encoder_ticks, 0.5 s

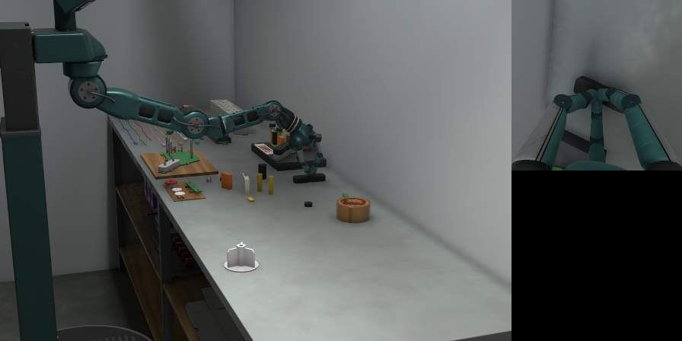R joints 0 63 39 -15 -47 -162, 792 -27 840, 27 -6 -96, -93 22 -28, 0, tips 0 -7 152, 8 4 153, -8 5 152. Torso joints 512. Base. Camera -117 -2298 1526, 29 92 -27, 95 -30 0
2045,2761,2496,1877,1508,203,0,0,-7,152,8,4,153,-8,5,152,512,0,0,2048

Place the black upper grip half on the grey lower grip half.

2044,2761,2482,1874,1523,208,0,0,-3,151,4,2,151,-3,2,150,512,0,0,2048
